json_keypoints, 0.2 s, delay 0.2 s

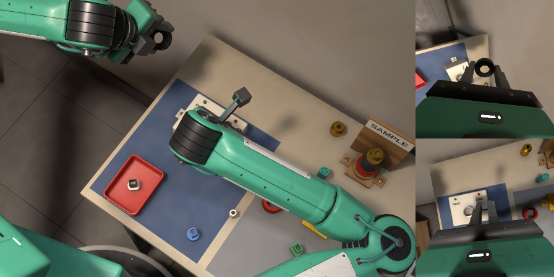R 493 -206 112, 50 -15 -85, -29 -96 1, 14. L 580 -24 225, 51 -27 -82, 70 -43 57, 45. Camera 76 -312 1152, 34 13 -93, 34 -94 0
{"right": {"points": [433.5, -187.2, 214.7, 498.3, -189.1, 112.3, 488.5, -222.1, 112.5]}, "left": {"points": [519.3, 8.1, 323.1, 602.7, -38.0, 243.4, 557.5, -9.9, 206.2]}}

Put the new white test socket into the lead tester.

{"right": {"points": [440.8, -136.1, 204.1, 503.3, -142.0, 101.4, 498.2, -161.6, 101.4]}, "left": {"points": [519.0, 8.9, 323.3, 598.3, -34.8, 240.1, 561.6, -11.9, 209.9]}}
